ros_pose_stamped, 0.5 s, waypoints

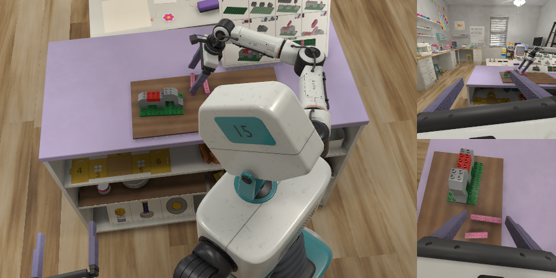R 595 -363 857, 32 30 -90, 68 -73 0, 106. L 395 355 1065, 74 -67 -10, -65 -74 16, 128. Base. Camera -164 439 2182, 35 -40 -85, -77 -64 -1
right_pose: {position: {x: 0.5953, y: -0.3631, z: 0.8572}, orientation: {x: -0.907, y: -0.355, z: -0.209, w: 0.084}}
right_gripper: {position: 0.1057}
left_pose: {position: {x: 0.3950, y: 0.3549, z: 1.0649}, orientation: {x: 0.710, y: -0.209, z: 0.606, w: 0.292}}
left_gripper: {position: 0.1280}
base: {forward: 0.0000, left: 0.0000, turn_left: 0.000}

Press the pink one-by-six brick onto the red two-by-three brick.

right_pose: {position: {x: 0.5952, y: -0.3632, z: 0.8303}, orientation: {x: -0.907, y: -0.356, z: -0.210, w: 0.079}}
left_pose: {position: {x: 0.3951, y: 0.3548, z: 1.0649}, orientation: {x: 0.710, y: -0.209, z: 0.606, w: 0.292}}
